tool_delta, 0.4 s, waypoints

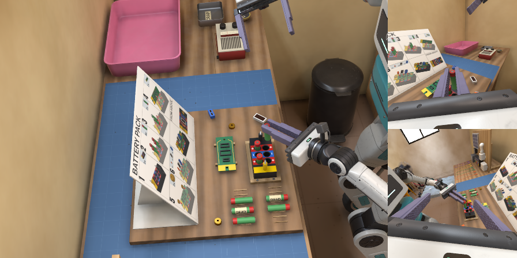R 136 903 1134, 13 41 -90, -91 42 6, 128. L 124 1097 964, -67 20 71, 71 -7 70, 17. Base. Camera 1266, -7 75 66, 100 9 0

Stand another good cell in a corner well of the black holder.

R500500500 L467499508506503507483 B500500500
